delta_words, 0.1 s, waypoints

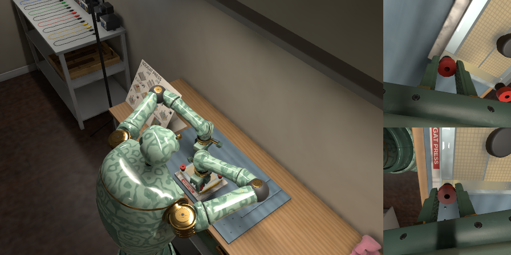R 75 1401 974, 0 100 0, 62 0 78, 28. L 90 1400 1165, 0 100 -1, -62 0 -79, 27. Base. Camera 2354, 2 71 70, 100 -2 0

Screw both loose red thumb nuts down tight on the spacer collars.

R away 1 cw 6 close 10 L away 1 cw 7 close 9 B500500500
